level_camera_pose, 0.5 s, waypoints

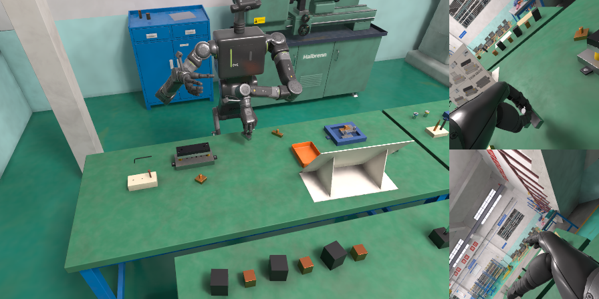R -93 605 1163, 92 -14 -37, -39 -11 -91, 96, tips 15 -12 123, 21 106 124, 4 106 125, -13 107 122, -28 104 102. L 96 985 1293, 0 100 0, -31 0 95, 4, tips 15 -36 124, 24 -53 125, 6 -57 126, -9 -40 59, -20 -38 54. Base. Camera 1081, -1 65 76, 100 2 0
R477651541592486463461489409096t500500500i500500500m500500500r500500500l500500500 L524746573500600500469500595004t500500500i500500500m500500500r500500500l500500500 B500500500

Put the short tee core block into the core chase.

R477651541592486462461489409096 L532743579500600500469500595000t502486495i498507497m500507497
